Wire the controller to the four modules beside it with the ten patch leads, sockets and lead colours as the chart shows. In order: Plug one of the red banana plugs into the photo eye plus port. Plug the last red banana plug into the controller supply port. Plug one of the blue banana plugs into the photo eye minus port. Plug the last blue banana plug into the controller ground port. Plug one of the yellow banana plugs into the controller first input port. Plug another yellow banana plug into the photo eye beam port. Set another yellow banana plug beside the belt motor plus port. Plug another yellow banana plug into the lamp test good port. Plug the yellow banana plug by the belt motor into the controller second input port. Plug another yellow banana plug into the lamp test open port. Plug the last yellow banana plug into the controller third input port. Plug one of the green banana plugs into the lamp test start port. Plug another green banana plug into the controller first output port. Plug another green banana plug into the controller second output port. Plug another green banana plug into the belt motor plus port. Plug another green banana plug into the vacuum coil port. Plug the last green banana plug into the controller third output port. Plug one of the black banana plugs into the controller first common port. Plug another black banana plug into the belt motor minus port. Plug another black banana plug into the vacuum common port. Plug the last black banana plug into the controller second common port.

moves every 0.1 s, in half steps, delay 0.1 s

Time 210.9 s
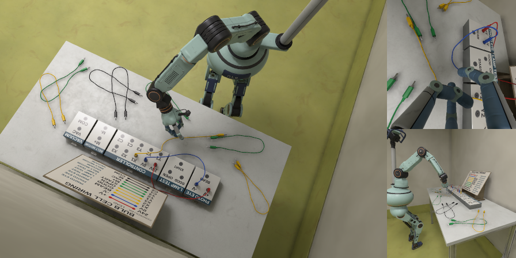C572 R521855353545572447430492430033t500528603i519511647m480511647e543746416

R524502501492474514500
R528504500490468516500
R530504501490466516500
R528504502489466514500
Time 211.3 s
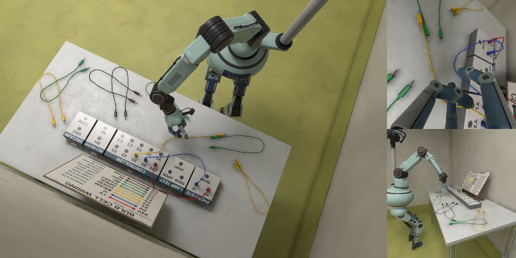C572 R526855353548573451446481418033t500528602i519511647m480511647e545745415

R528504502489466514500
R530504501489466514500
R530502501487466513500
R530504501487466513500
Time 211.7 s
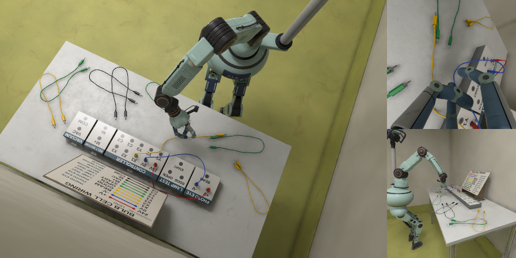C572 R533856354551575458471468410033t500528603i519511647m480511647e547745414

R530504501489466511500
R528504502489466511500
R528504502486466511500
R530504501487466510500
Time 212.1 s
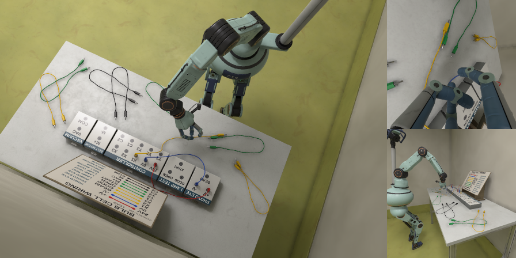C572 R539857355554576464499458409033t500528602i519511647m480511647e550744412

R530504501487466510500
R530504501487464510500
R530504501486464509500
R530504501487466507500
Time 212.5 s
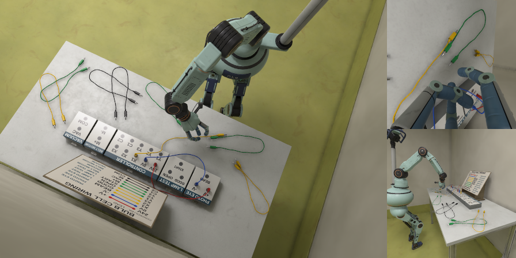C572 R546858355557577471526450417033t500528602i519511647m480511647e553744410

R530504501487466507500
R530504501486464509500
R531504502486464506500
R531506502486464506500
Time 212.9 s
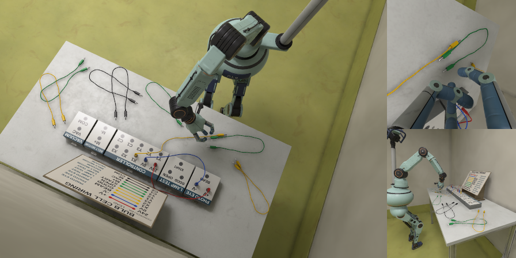C572 R553859356559578479550445433033t500528603i519511647m480511647e555744408

R531506502486466506500
R531504502486466506500
R531504502487464504500
R533506501486464503500
